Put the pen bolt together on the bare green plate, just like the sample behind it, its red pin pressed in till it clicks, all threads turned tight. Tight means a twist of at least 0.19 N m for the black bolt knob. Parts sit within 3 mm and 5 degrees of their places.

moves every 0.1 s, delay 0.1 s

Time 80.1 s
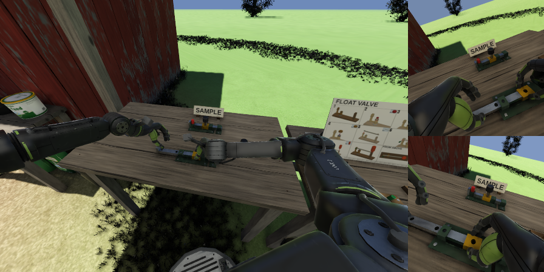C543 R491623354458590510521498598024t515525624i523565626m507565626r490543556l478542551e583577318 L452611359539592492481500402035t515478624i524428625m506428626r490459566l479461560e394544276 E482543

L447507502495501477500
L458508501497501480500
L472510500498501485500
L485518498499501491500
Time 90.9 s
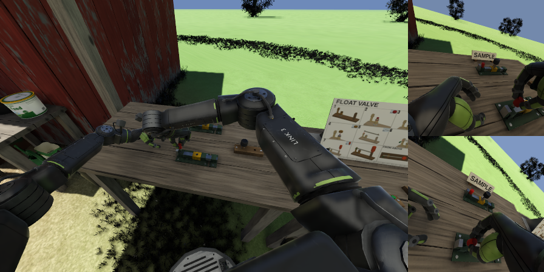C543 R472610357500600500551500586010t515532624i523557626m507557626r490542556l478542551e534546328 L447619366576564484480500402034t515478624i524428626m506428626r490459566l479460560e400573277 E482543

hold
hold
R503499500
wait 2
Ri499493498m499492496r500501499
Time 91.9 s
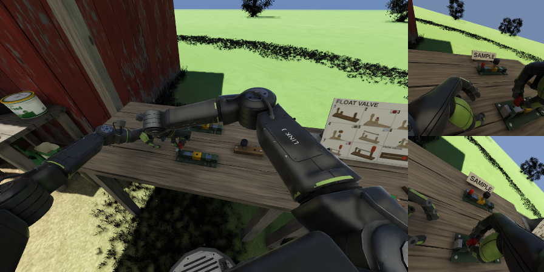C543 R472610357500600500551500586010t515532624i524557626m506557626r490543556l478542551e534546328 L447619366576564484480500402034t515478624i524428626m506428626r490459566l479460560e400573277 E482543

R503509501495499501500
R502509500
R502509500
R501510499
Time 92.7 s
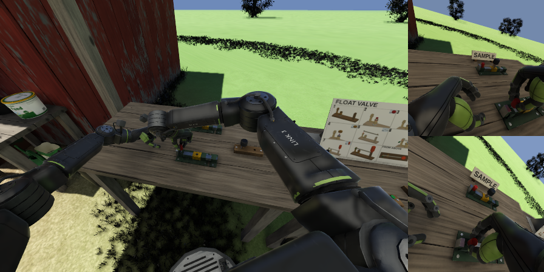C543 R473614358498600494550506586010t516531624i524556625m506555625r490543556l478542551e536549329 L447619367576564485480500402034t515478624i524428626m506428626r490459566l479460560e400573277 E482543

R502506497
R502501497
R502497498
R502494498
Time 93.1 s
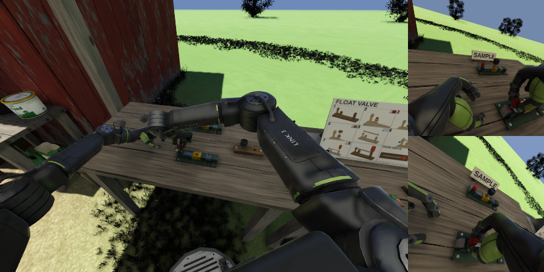C543 R473614358499600494550506586010t516531624i524557625m506556625r490543556l478542551e536548329 L447619367576564484480500402034t515478624i524428626m506428626r490459566l479460560e400573277 E482543

R501491498
hold
R501496499
hold
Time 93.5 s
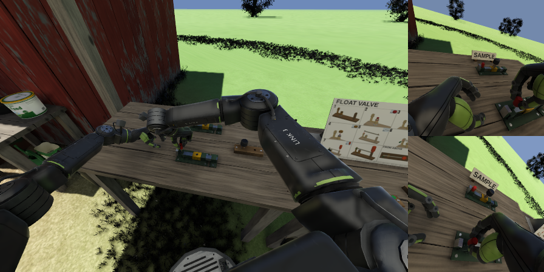C543 R473611357499600493550506586010t515532624i524557626m506556625r490543556l478542551e536547328 L447619366576564484480500402034t515478624i524428626m506428626r490459566l479460560e400573277 E482543

hold
R501501499503500501500
R501503498505499503500
R501503498505499503500
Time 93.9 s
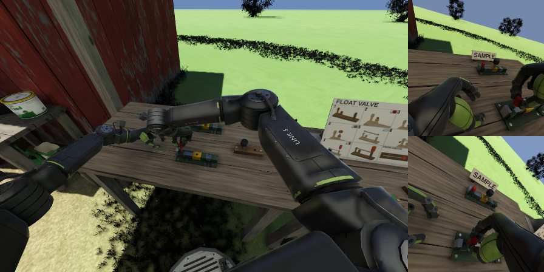C543 R473612357498600496550505587010t515532624i524557626m506556625r490543556l478542551e537547328 L447619366576564484480500402034t515478624i524428626m506428626r490459566l479460560e400573277 E482543

R502503498504500502500
R501505498503500502500
R501506499
R501507499
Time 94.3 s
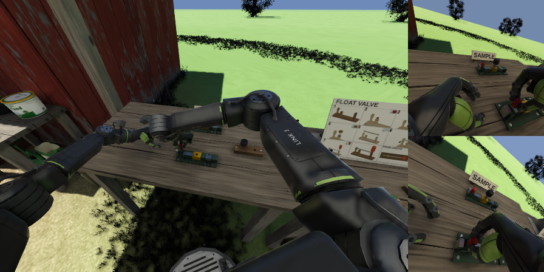C543 R473614358494600502549502587010t516532624i524557626m506556625r490543556l478542551e538548329 L447619366576564484480500402034t515478624i524428626m506428626r490459566l479460560e400573277 E482543

R501509499
R501509499499500499500
R502509499
hold
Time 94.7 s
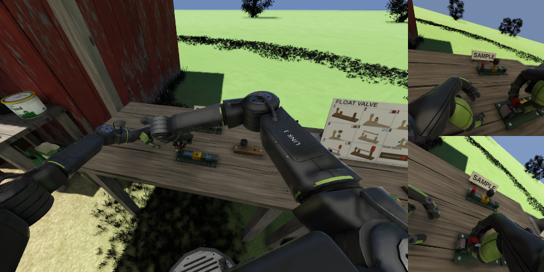C543 R472614358494600502549501587010t516532624i524557626m506556625r490543556l478542551e538549329 L447619367576564485480500402034t515478624i524428626m506428626r490459566l479460560e400573277 E482543

hold
R502502498
R502497498t500513496i498492497
R502494498
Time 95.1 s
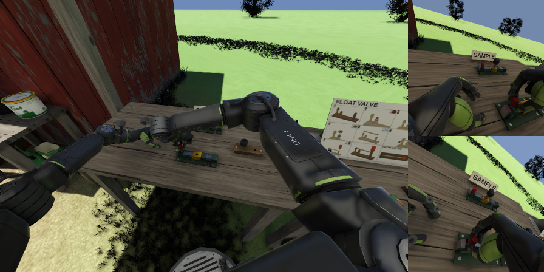C543 R473614358494600502549501587010t516532624i524558626m506556625r490543556l478542551e538549329 L447619367576564484480500402034t515478624i524428626m506428626r490459566l479460560e400573277 E482543

R502492499
R501493498
hold
hold
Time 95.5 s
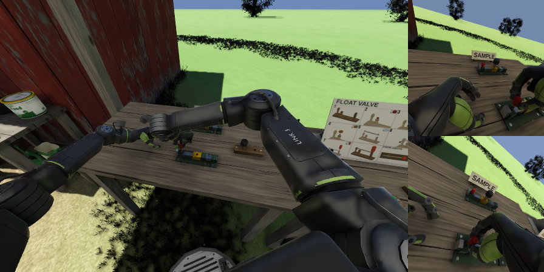C543 R473612357495600501549502587010t515532624i524557625m506556625r490543556l478542551e538547329 L447619366576564484480500402034t515478624i524428626m506428626r490459566l479460560e400573277 E482543

hold
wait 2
R500503500
R499507500
R500509499
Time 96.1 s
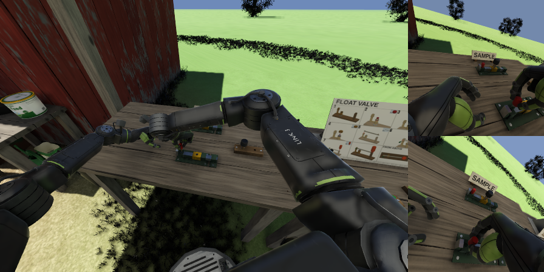C543 R473613358495600501549502587010t515532624i524557625m506556625r490543556l478542551e538548329 L447619366576564484480500402034t515478624i524428626m506428626r490459566l479460560e400573277 E482543

R501508499
R501505499
hold
R502501499
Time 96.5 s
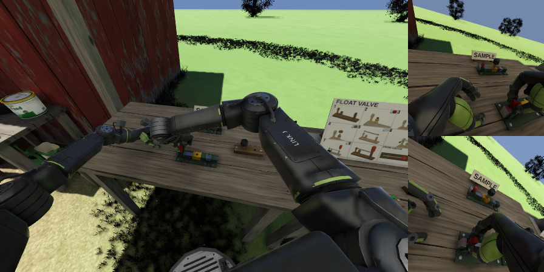C543 R472616358495600501549502587009t515532624i524557625m506556625r490543556l478542551e537549329 L447619366576564484480500402034t515478624i524428626m506428626r490459566l479460560e400573277 E482543

hold
Rt503516495i498491497m499493497r500500501
R501505499t504524491i497486495m499489495l501499501
R502509499t504527489i496485494m499487494
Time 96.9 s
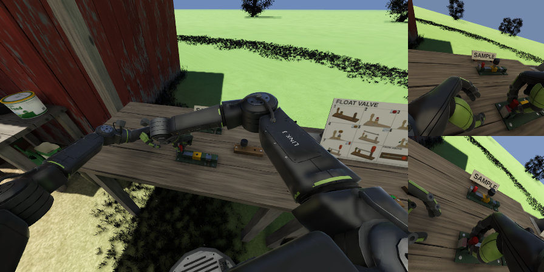C543 R472616358495600501549502587009t515533624i524557626m506556625r490543556l478542551e537550329 L447619366576564484480500402034t515478624i524428626m506428626r490459566l479460560e400573277 E482543

R502510499i496484494
R502511499t504527489r500500499
R501514499i497484493m500488494l500501499
R501515499
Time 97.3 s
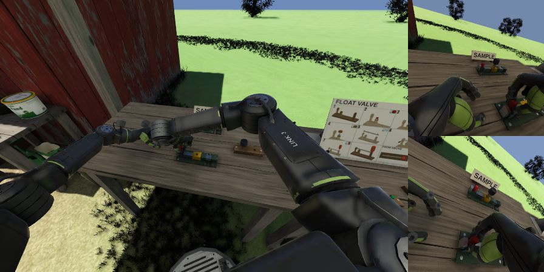C543 R472618358494600502549501587008t515533624i524557626m506555625r490543557l478541551e537551329 L447619367576564485480500402034t515478624i524428626m506428626r490459566l479460560e400573277 E482543

R501513500t503527489i496485494m499487493
hold
hold
hold
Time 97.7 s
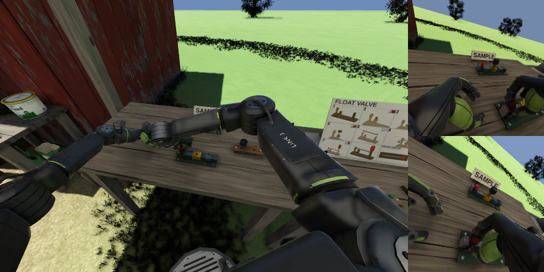C543 R472620359494600502549501587008t513532624i523556625m504554625r490543556l478542550e536552330 L447619367576564485480500402034t515478624i524428626m506428626r490459566l479460560e400573278 E482543

R502505499
R502501499t504521493i499489496m501490495
R502500499t501507498i500496498m501497498
R502500499t500499500i500501500m500501500
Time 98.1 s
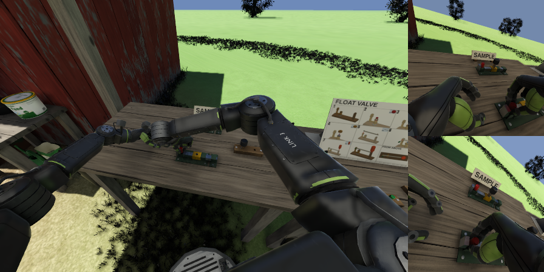C543 R472619358495600501549502587008t514532624i523556625m504554625r490543556l478542550e536551329 L447619367576564484480500402034t515478624i524428626m506428626r490459566l479460560e400573277 E482543

Rt499497500i500503500m499504500
Rt500496500i500505500m499505500
Rt501495500i500508500m500510500r500500503l500498504
Rt501497500m502508500r500499504l501497504
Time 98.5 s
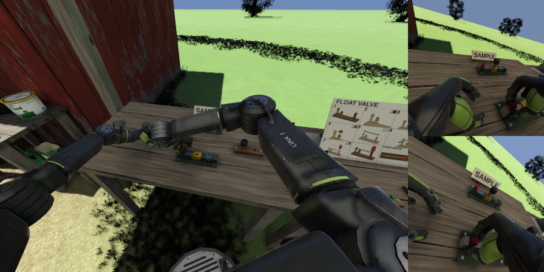C543 R473620358495600501549502587016t513528624i524560625m503559625r490543556l478542551e537551329 L447619366576564484480500402034t515478624i524428626m506428626r490459566l479460560e400573277 E482543

Rt501501500i500504500r500498507l500499504
Rr500499504l500500502
Rt501502500r500501504l500500502
R501496499r500500502
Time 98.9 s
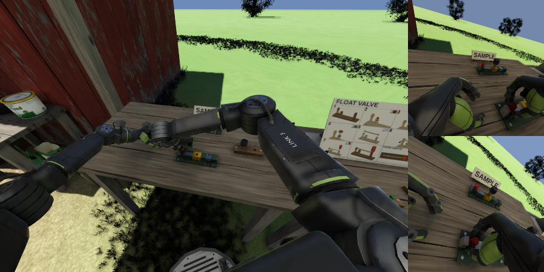C543 R473620358495600501549502587023t514528624i524565625m505566625r490541562l478540555e537551329 L447619366576564484480500402034t515478624i524428626m506428626r490459566l479460560e400573277 E482543

R501486499r500500502l500500502
R501475499
R504467500500499500500r500499501l500500502
R508465500500497500500t500499500i500501500m501501500r500499501
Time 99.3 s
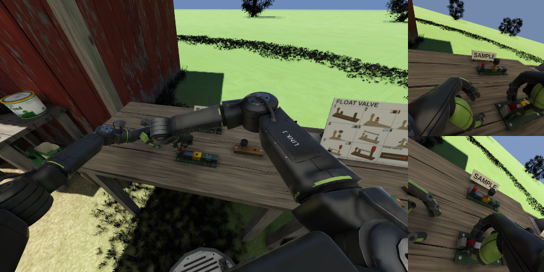C543 R473614357495600501549502587022t515528624i524565625m506566625r490541564l478540557e537548328 L447619366576564484480500402034t515478624i524428626m506428626r490459566l479460560e400573277 E482543

R516471500500495500500r500499501l501500501
R526479501500492499500t500497500i500503500m501503500r500500501l501500501
R540487503500487499500
R551492505500484499500t500496500i500504500m500504500l500499501
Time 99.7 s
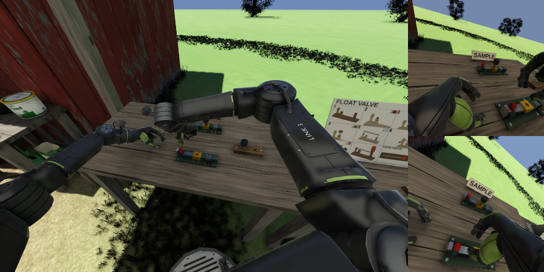C543 R481602358495600501540501592026t515526624i524567625m507568625r490540566l479540559e553540329 L447619366576564484480500402034t515478624i524428626m506428626r490459566l479460560e400573277 E482543

R557494505500482499500
R559494504500481499500t500496500i500504500m500504500
R559494504500481499500
R559494504500481499500t500496500i500504500m500504500
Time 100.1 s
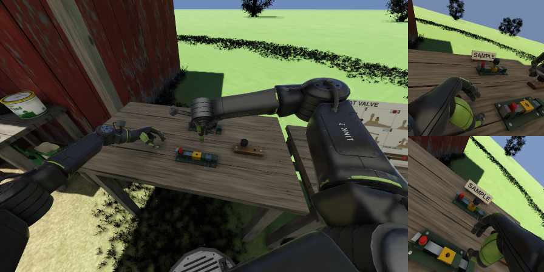C543 R505599360497600500514500599034t515522624i524572625m507572625r490540566l478539560e582539322 L447619366576564484480500402034t515478624i524428626m506428626r490459566l479460560e400573277 E482543

R558494504500481499500
R558494504500481499500t500496500i500504500m500504500
R557494504500481499500
R555494504501481499500t501496500i500503500m500503500
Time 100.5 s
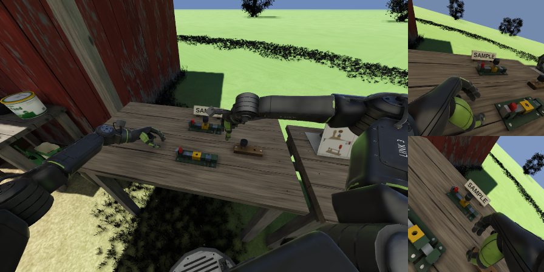C543 R527598362498600500489500599041t514519624i524575625m507575625r490540566l478539560e602542309 L447619366576564484480500402034t515478624i524428626m506428626r490459566l479460560e400573277 E482543

R545495503501484499500
R533498502501489499500
R518503501500494499500
R507508499500497499500
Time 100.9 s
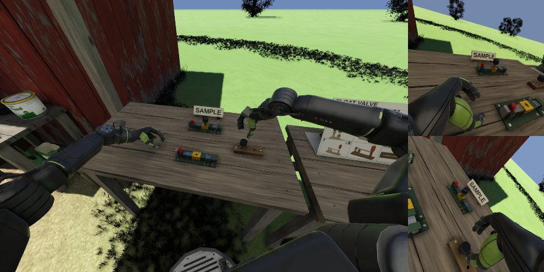C543 R546596364499600500467499594048t515515624i524578625m507578625r490540566l478539560e616547294 L446619367575564484480500402034t515478624i524428626m506428626r490459566l479460560e399573277 E482543

R501506499
hold
hold
hold
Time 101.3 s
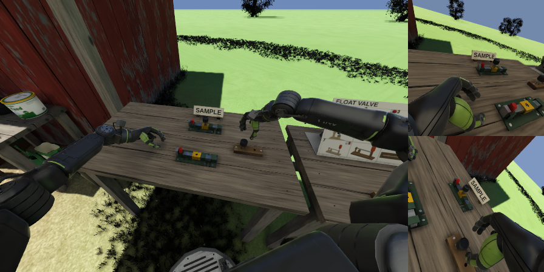C543 R548599365500600500464500593048t515515624i524578625m507578625r490540566l478539560e617548293 L447619366575564484480500402034t515478624i524428626m506428626r490459566l479460560e400573277 E482543

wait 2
R498499498
hold
R498499498
hold
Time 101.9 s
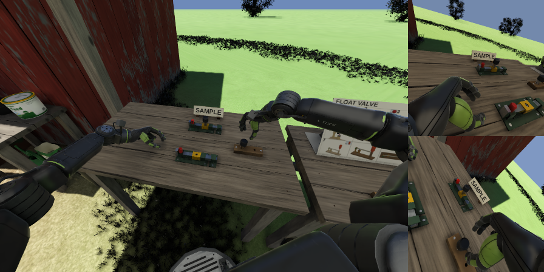C543 R548599364500600500464500593048t515515624i524578625m507578625r490540566l478539560e617548293 L447619367575564484480500402034t515478624i524428626m506428626r490459566l479460560e400573277 E482543

hold
hold
R499510500
R499522502
R499529501
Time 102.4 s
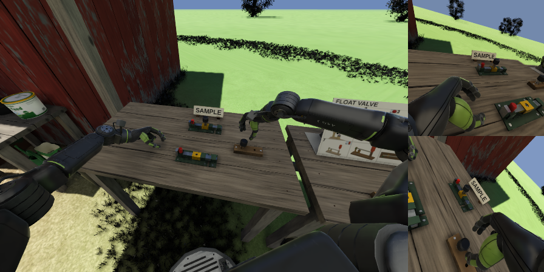C543 R548600365500600500464500593048t515515624i524578625m507578625r490540566l478539560e617548293 L447619367575564484480500402034t515478624i524428626m506428626r490459566l479460560e400573277 E482543

R499528500t500506500i500495500m500496500
R500522498
R500514498m500496500
R499507498t500504500i500496500m500496500
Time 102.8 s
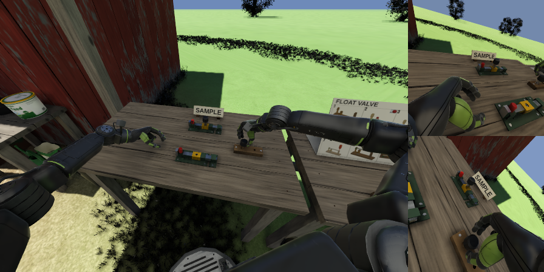C543 R548612365500600500464500593041t515519624i524574625m507575625r490540566l478539560e616550295 L447619366575564484480500402034t515478624i524428626m506428626r490459566l479460560e400573277 E482543

Ri500496500m500496500e497497503
Rt500503500i500496500m500496500
Rt500503500i500496500m500496500
Rt499503500i500496500m500496500
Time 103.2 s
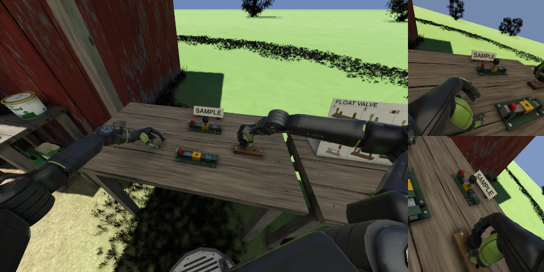C543 R547615365500600500464500593032t516523624i524570625m507571625r490540566l478539560e615550295 L447619367576564484480500402034t515478624i524428626m506428626r490459566l479460560e400574277 E482543

Rt499500500i500496500m500496500
Rt500504500i500499500m500499500
Rt501513497i499495498m499496498r500500498l501501498
R500497499t502522494i499492497m499493497r500500497
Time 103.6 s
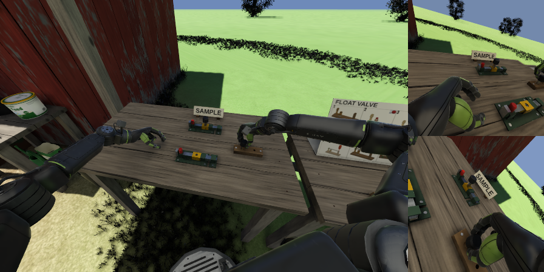C543 R547615365500600500464500593029t515524624i524567625m507568625r490540566l478539560e615550295 L447620366575564484480500402034t515478624i524428626m506428626r490459566l479460560e400574277 E482543

R500489499t502522493i499490497m499491496l501501497
R499478499t502522493i499488497m500489496r500500497
R496474498500499500500t502521494r500500497l500500498
R491475497500497499500m500489497r500500497l500500498
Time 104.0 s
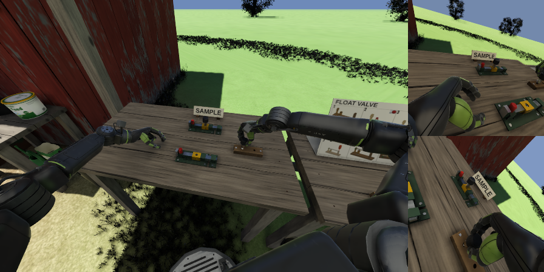C543 R548611365500600500464500593026t515527624i524567625m506568625r490540563l479540557e616550294 L447620366575564484480500402034t515478624i524428626m506428626r490459566l479460560e400574277 E482543

R482480496500495499500r500500497l500500498
R473487495500492500500
R461494492500488500500i498489497r500501497l500501498
R451498490500485500500e479493525
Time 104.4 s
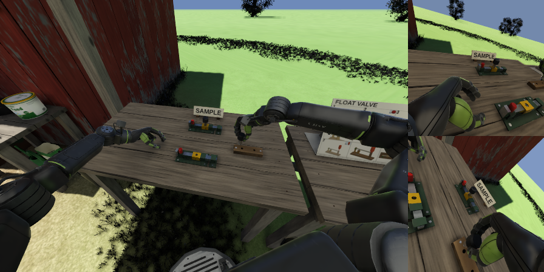C543 R539603364500600500456500590026t515526624i524567625m506568625r490540559l479540554e612547300 L446620367575564484480500402034t515478624i524428626m506428626r490459566l479460560e400574277 E482543

R446500489500483500500e474491528
R447500489500483500500r500501498l500501498e471493528
R446500488500483501500e469495527
R447501488500483501500e466495526
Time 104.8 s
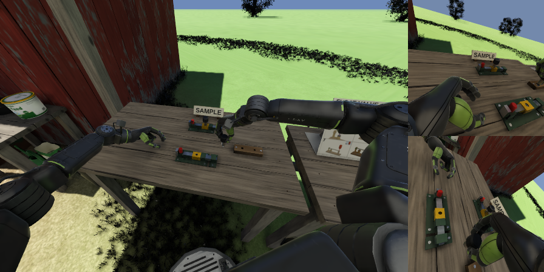C543 R516603359501600500435501576026t515526624i524567625m506568625r490542557l478542552e600544312 L447619366575564484480500402034t515478624i524428626m506428626r490459566l479460560e400573277 E482543

R448500489500484500500r499501499
R452499490500485500500
R462501491500488501500
R475503494500492501500
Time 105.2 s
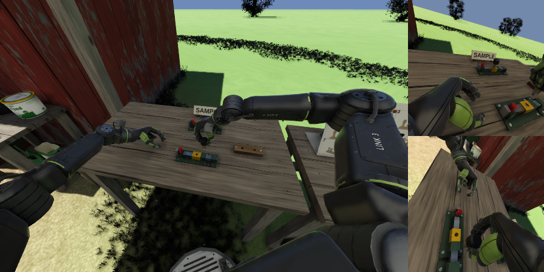C543 R497603355501600500420501560026t515526624i524567625m506568625r490542556l478542551e589542319 L447619366575564484480500402034t515478624i524428626m506428626r490459566l479460560e400573277 E482543

R487507496
R496509498
R500506498
hold
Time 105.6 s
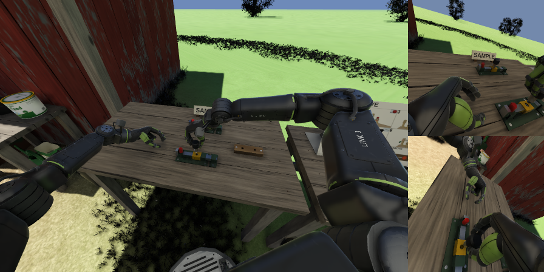C543 R490607354500600500416501555026t515526624i524567625m506568625r490543556l478542551e583544322 L447619366576564484480500402034t515478624i524428626m506428626r490459566l479460560e400573277 E482543

R500499499
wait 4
R501499499
hold
hold
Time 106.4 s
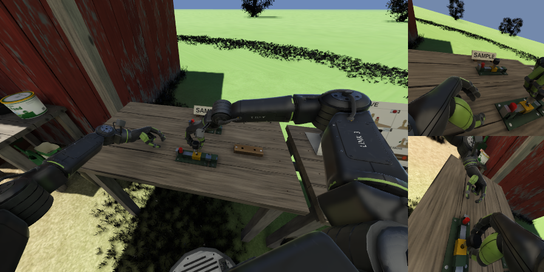C543 R490607354500600500416500555026t515526624i524567625m506568625r490543556l478542551e584544322 L447619366576564484480500402034t515478624i524428626m506428626r490459566l479460560e400573277 E482543

hold
R500501496502498500500
R501504494504497499500
R501507495
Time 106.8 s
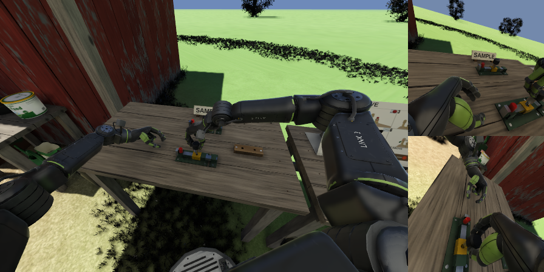C543 R490608353500600501415500553026t515526624i524567625m506568625r490543556l478542551e584544322 L447619366576564484480500402034t515478624i524428626m506428626r490459566l479460560e400573277 E482543

R500508497
R500505498
R500501499
hold
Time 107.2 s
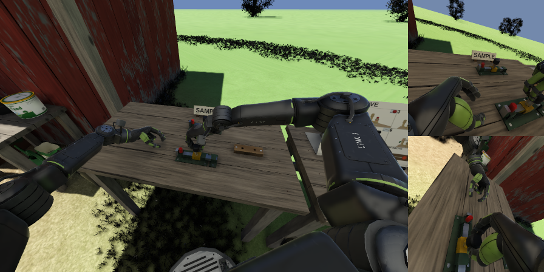C543 R491611353501600503415499553026t515526624i524567625m506568625r490543556l478542551e584546322 L447619366576564484480500402034t515478624i524428626m506428626r490459566l479460560e400573277 E482543

hold
R500500498500517500500
R500500499500535500500
R500500499500544500500
R500500500500551499500
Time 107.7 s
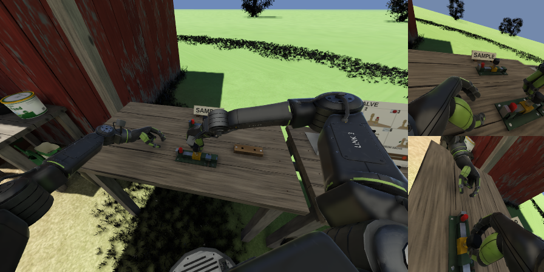C543 R491611353501600502436499577026t515526624i524567625m506568625r490543556l478542551e582546323 L447619366576564484480500402034t515478624i524428626m506428626r490459566l479460560e400573277 E482543

R499500500500558499500
R500500500501560499500
R500500500501560499500
R501500500500561499500e445504506 Le502500501
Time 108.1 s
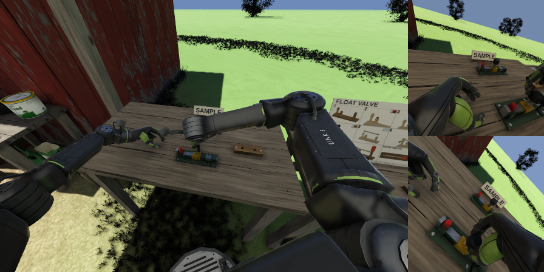C543 R491611353502600500513499599026t515526624i524566625m506567625r490543556l478542551e565548328 L447619366576564484480500402034t515478624i524428626m506428626r490459566l479460560e400573277 E482543

R501501500500560499500e445488501
R501500499501560499500e445474496
R502500499501560499500e451479493
R502500500500560500500e461494493
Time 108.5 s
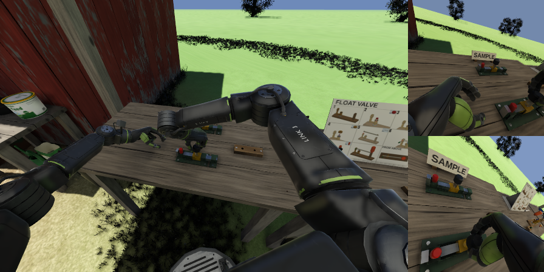C543 R491611354502600499585499553026t515526624i524566625m506568625r490543556l478542551e543544329 L447619366576564484480500402034t515478624i524428626m506428626r490459566l479460560e400573277 E482543

R502499499500560500500e469504494
R502500499500560500500t504521493i498489497m500489495r500501500
R502500499500559500500
R502499498500559500500
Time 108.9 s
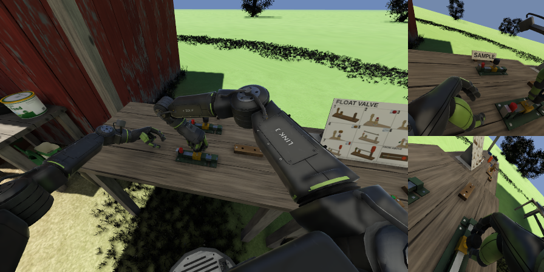C543 R491611354500600498591500458026t516526624i524567625m506567625r490543556l478542551e529546327 L447619366576564484480500402034t515478624i524428626m506428626r490459566l479460560e400573277 E482543

R502499498500559500500
R502500498500559500500e516509504 Le503502502
R503500498500559500500
R502499498501559500500
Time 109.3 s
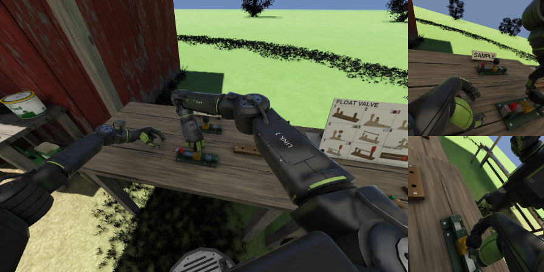C543 R491611353498600499536500407026t516526624i524567625m507567624r490543556l478542551e532550327 L447619366576564484480500402034t515478624i524428626m506428626r490459566l479460560e400573276 E482543

R502499498500552500500
R502499498500530501500
R501499498500510501500
R501499498500501500500
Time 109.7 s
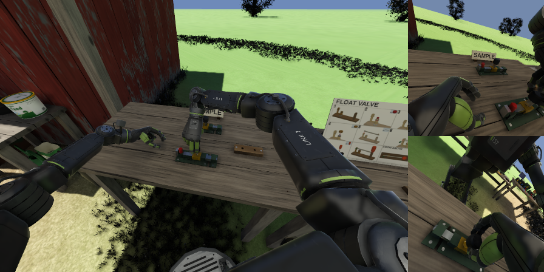C543 R491611353497600500476500403026t516526624i524566625m506567624r490543556l478542551e549550330 L447619366576564484480500402034t515478624i524428626m506428626r490459566l479460560e400573276 E482543

R501499498
hold
Rt502514497i499493499m500493498
Rt500503500i500498500m500498500
Rt500499500i500502500m500502500
Rt500497500i500504500m500504500
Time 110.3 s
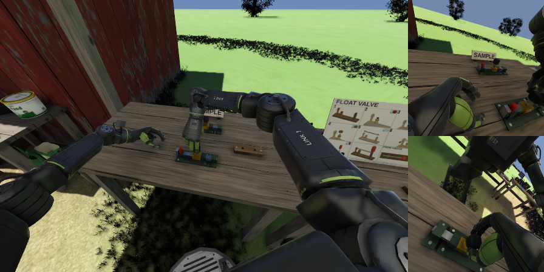C543 R491611353497600500477499403028t515524624i524567625m506567625r490543556l478542551e549550330 L447619366576564484480500402034t515478624i524428626m506428626r490459566l479460560e400573276 E482543

hold
Rt500498500
hold
Ri500502500m500501500r500498504l501498502
R500499499501493500500r500499503l500499503
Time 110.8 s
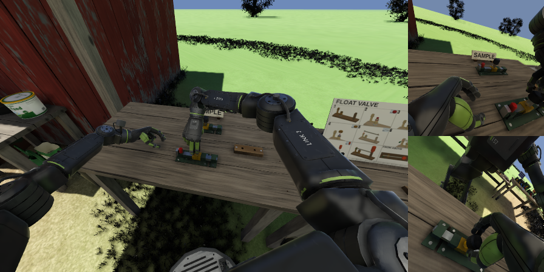C543 R492611353497600500477499403035t515521624i524570625m507571625r490543556l478542551e549550330 L447619366576564484480500402034t515478624i524428626m506428626r490459566l479460560e400573276 E482543

R500499500501471500500i500502500m500501500r500498507l501498506
R500499501500450500500r500500504l500499504
R499499500500442500500r500500504
R499499499500441500500r500500502l500500502
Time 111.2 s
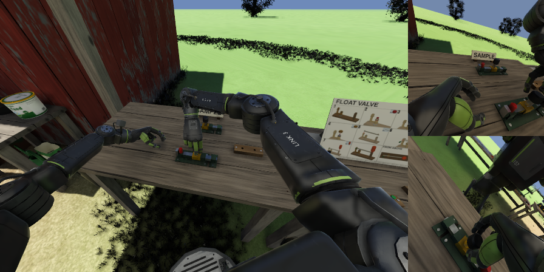C543 R492612354497600499536500407036t515521624i524573626m507572625r490541563l478539557e534551328 L447619366576564484480500402034t515478624i524428626m506428626r490459566l479460560e400573276 E482543

R500498499500440499500r500500502
R500498499500440499500e486485495
R500498499500441500500r500499501l501500501
R500499499500441500500r500499501
